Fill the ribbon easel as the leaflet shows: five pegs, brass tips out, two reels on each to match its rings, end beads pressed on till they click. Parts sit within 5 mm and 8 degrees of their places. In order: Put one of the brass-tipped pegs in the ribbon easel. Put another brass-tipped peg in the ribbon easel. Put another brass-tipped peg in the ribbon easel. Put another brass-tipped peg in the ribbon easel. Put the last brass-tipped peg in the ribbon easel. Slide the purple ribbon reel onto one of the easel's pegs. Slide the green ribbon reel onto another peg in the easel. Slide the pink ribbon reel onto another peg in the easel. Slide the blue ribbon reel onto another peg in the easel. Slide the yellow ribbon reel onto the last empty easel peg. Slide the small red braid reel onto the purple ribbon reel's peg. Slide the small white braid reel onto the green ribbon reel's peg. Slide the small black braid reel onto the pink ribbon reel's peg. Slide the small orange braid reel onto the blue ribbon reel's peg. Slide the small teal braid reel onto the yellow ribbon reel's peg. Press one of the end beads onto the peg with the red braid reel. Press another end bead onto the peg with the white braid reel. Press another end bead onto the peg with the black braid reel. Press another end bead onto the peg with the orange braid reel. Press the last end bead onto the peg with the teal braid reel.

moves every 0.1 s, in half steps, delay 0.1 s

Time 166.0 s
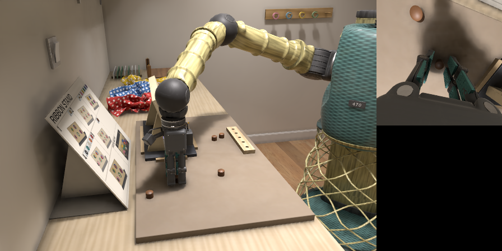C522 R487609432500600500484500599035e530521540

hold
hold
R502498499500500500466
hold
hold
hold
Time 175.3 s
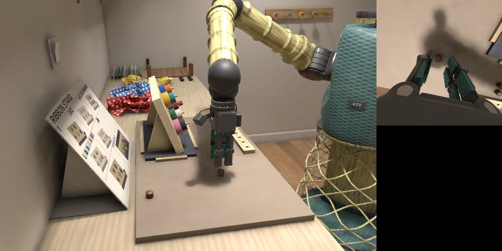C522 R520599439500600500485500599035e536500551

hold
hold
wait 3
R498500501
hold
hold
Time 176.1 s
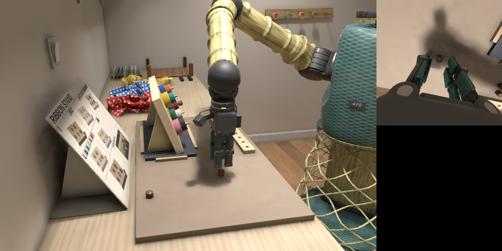C522 R520599439500600500485500599035e535501551

hold
R503516501
R503532501
R503538501
R502534499
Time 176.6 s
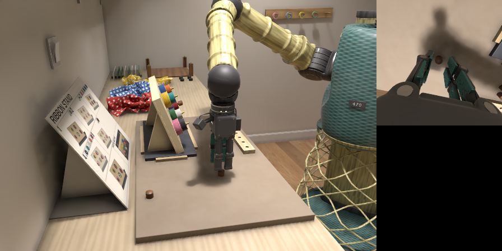C522 R520604439500600500485500599035e535503550

R503528501
R500520500
R500508500499500498500e492512502
hold
hold
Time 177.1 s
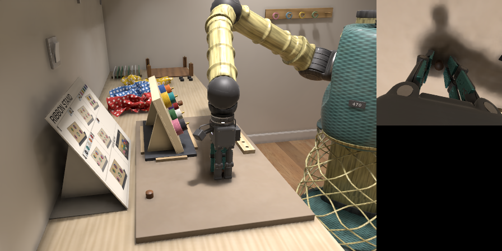C522 R520609439500600500485500599035e534505549

hold
hold
hold
R500500500500500500465
hold
hold
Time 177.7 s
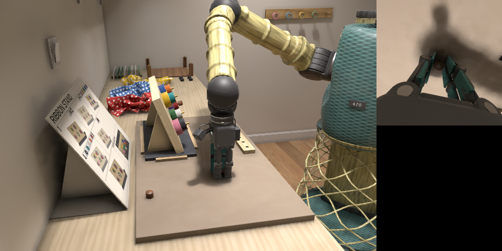C522 R520609439500600500485500599016e534505549

hold
R501492502501500502500
R500478504500500504500
R500464519499500510500
R496456540498500520500
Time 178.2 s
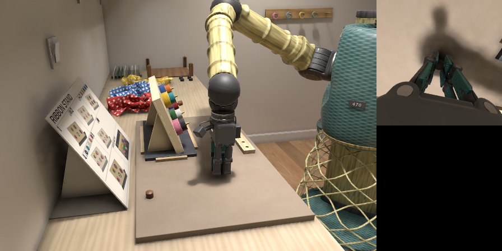C522 R520606440498600500485500599015e534504549

R493456560496500528500e523434558
R492460572494500534500e527432565
R491466575495500535500e534430561
R490470573495500535500e539430551
R490474573496500537500e543434545
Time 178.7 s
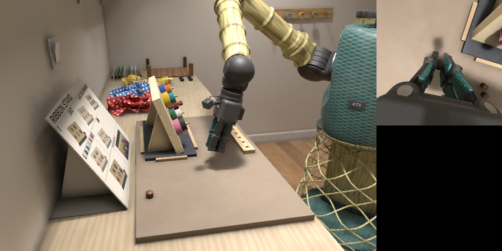C522 R517596458470595495485501599015e541487564

R490476573498500536500
R489478572495500535500
R490480569495500535500e541454529
R490482569496500537500e537462527
R486484571496502537500e530468524
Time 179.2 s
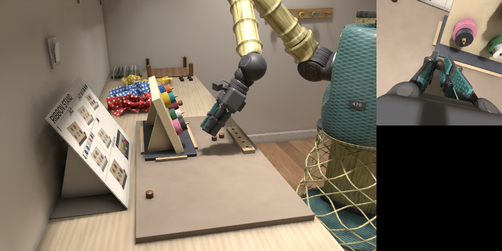C522 R514590479438578490484500599015e554469578

R484484572496502537500e523476523
R484484572496500537500
R481486574495500535500
R479486578494502536500
R475488575495502535500
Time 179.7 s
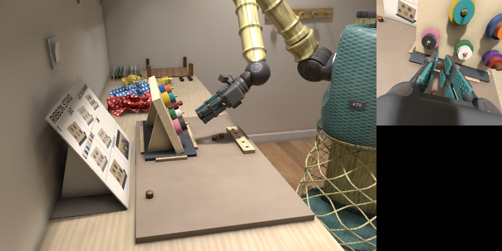C522 R509586499416553486484500599015e557466587

R472490567496500533500
R471494552496500525500
R473500532499502517500
R480504514499502510500
hold
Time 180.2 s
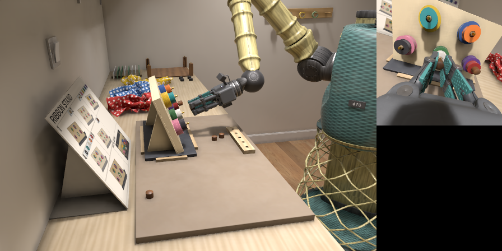C522 R502585511407535485484500599015e554469591

hold
hold
R500500500
R493506500
R480514498501500502500
R476516498
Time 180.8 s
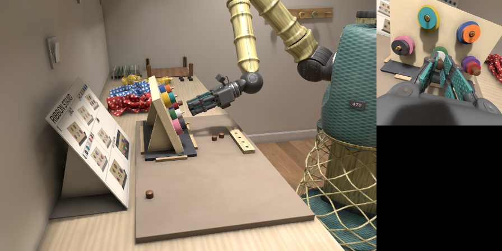C522 R501586511407534485484500599015e552470590

R483510499
R492500498
R496500498
R496502498
R495502499
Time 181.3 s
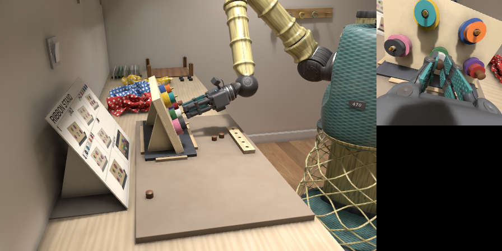C522 R497588511407534485484500599015e551472590

hold
R500500500
hold
hold
hold
R491504496500502500500
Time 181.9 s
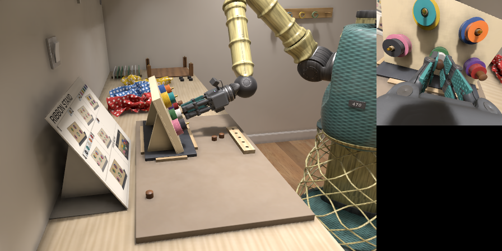C522 R497589511407534485484500599015e550472590

R481506495
R484506496
hold
R490504499
R496502500499500498500
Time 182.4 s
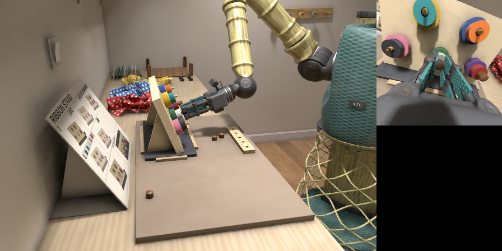C522 R496589510407534486485500599015e550473589

R497502499
hold
hold
R500500500500500500500
hold
hold
